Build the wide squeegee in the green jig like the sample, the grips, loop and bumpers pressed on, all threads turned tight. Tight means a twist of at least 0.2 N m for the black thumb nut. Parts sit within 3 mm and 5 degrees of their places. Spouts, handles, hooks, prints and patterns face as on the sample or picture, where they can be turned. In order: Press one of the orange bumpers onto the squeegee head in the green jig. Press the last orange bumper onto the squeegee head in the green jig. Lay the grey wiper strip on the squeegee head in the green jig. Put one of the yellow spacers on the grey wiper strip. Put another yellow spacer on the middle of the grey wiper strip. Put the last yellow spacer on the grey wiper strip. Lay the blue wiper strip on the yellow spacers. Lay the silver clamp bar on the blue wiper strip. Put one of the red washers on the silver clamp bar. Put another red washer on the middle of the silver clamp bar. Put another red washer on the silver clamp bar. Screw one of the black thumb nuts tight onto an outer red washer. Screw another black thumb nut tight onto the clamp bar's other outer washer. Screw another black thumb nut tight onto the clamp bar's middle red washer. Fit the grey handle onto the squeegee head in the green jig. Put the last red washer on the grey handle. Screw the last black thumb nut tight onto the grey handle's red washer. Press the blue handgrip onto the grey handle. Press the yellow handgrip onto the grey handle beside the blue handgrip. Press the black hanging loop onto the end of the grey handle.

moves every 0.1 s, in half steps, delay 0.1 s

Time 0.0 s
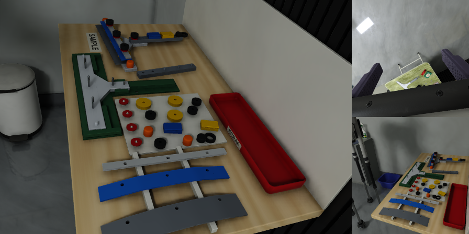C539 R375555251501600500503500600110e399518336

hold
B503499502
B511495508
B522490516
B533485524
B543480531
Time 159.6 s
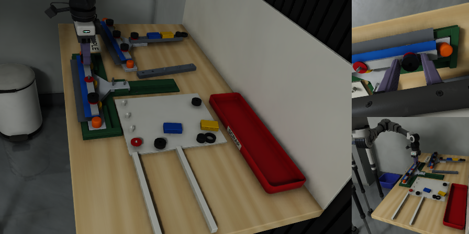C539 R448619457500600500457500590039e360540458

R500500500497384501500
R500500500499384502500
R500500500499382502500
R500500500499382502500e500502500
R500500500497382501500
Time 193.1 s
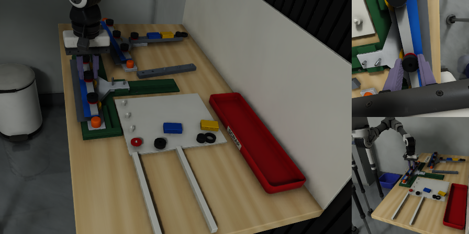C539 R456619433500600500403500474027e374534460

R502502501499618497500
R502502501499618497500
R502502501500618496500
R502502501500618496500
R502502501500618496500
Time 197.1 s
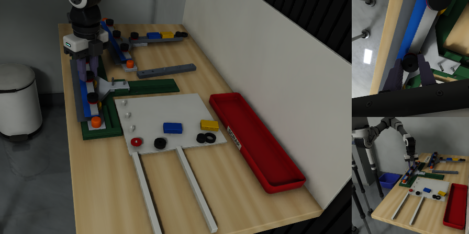C539 R456619433500600500561500579027e375530460

hold
hold
R500500500500528500500
R500500500501558498500
R500500500501586498500
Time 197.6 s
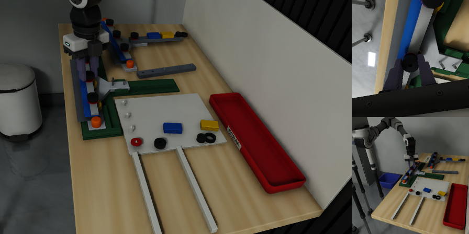C539 R456619433500600500572500570027e375530460

R500500500501608498500
R500500500501616498500
R500500500499618497500
R500500500499618497500
R500500500500618496500
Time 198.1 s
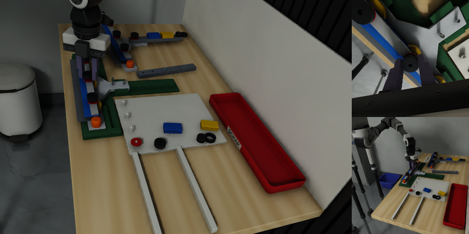C539 R456619433499600500597501476027e375531460

R501500498500618496500e488514501
R503500499499618497500
R503502499497618497500
R500500500497618497500
R500500500499618497500
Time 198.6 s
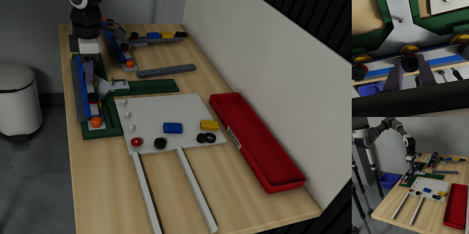C539 R456620433500600501522501403027e375533460

R500500500499618497500
R500500500499618497500
R500500500499618497500
R500500500499620497500
R500500500499620497500
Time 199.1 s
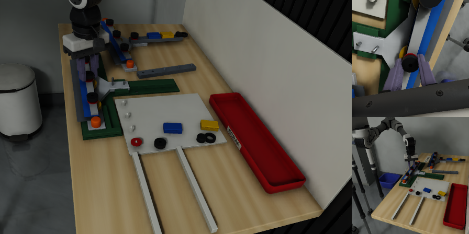C539 R456620433500600500423500436027e374534460

R500500500499618497500
R502500501499618497500
R502500501499618497500
R500500500500618496500
R501500498500618496500
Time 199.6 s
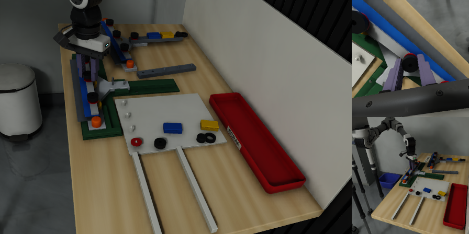C539 R456620433499600500409499541027e374535461

R501502498499618497500
R503502499499618497500
R501502498497614497512
R501500498497596497500
R501500498499568497500
